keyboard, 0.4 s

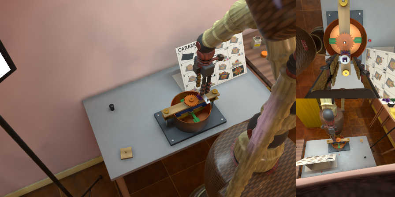R 186 1028 843, 1 100 -1, -41 1 91, 42. Camera 2067, -5 79 61, 100 7 0

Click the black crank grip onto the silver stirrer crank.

> a62 r15 w8 z6
